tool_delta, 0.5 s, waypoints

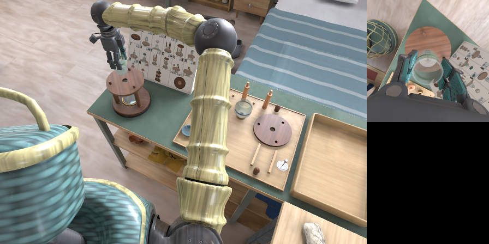R -306 764 825, 0 100 -1, 17 1 98, 56. Camera 1065, -2 84 55, 100 2 0

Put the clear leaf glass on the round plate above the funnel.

R500501531500500500491
